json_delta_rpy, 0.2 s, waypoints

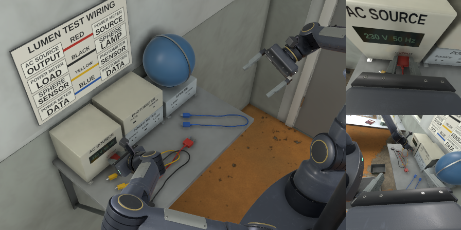R 378 -256 282, 32 79 -52, 94 -20 28, 110. L 643 168 42, 82 2 -57, 2 -100 0, 31. Base. Camera -39 630 1138, 45 -50 -74, -75 -67 0

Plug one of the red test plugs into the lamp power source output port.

{"right": {"position": {"x": 0.1, "y": 0.1, "z": 0.0}, "rotation": {"roll": 0.0, "pitch": -0.1, "yaw": 0.0}}, "left": {"position": {"x": -2.0, "y": 0.1, "z": 0.2}, "rotation": {"roll": 0.0, "pitch": 0.1, "yaw": 0.0}, "grip": 0.41}, "base": {"forward": 0.1, "left": 0.0, "turn_left": 0.0}}
